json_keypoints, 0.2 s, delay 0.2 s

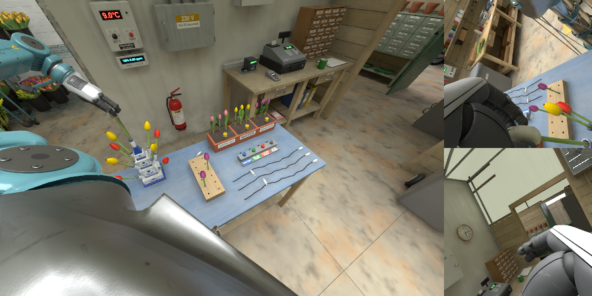R 435 -153 854, 57 79 -22, 81 -51 27, 96, tips 15 -12 123, 21 106 124, 4 106 125. L 234 646 456, 30 5 -95, -20 98 -1, 20, tips 15 -29 124, 21 -65 125, 4 -64 125. Base. Head 34 49. Camera 83 44 777, 55 37 -75, 56 -83 0
{"right": {"points": [366.1, -247.9, 880.7, 387.6, -123.3, 838.5, 481.9, -182.8, 870.4], "thumb": [15.0, -12.0, 123.1], "index": [21.2, 105.6, 124.3], "middle": [4.0, 106.3, 125.3]}, "left": {"points": [198.0, 639.7, 570.2, 229.7, 665.1, 455.5, 237.7, 625.9, 456.0], "thumb": [15.4, -29.2, 124.2], "index": [21.3, -64.9, 125.0], "middle": [3.6, -63.6, 124.9]}, "base": [0.0, 0.0, 0.000], "head": [0.599, 0.849]}

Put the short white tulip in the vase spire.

{"right": {"points": [366.0, -247.8, 880.7, 387.5, -123.3, 838.5, 481.8, -182.7, 870.4]}, "left": {"points": [198.0, 639.7, 548.3, 231.2, 657.8, 433.7, 236.2, 633.1, 434.1], "thumb": [15.5, -32.0, 123.6], "index": [21.1, -62.3, 124.4], "middle": [3.7, -62.9, 124.7]}, "base": [0.0, -0.2, 0.000]}
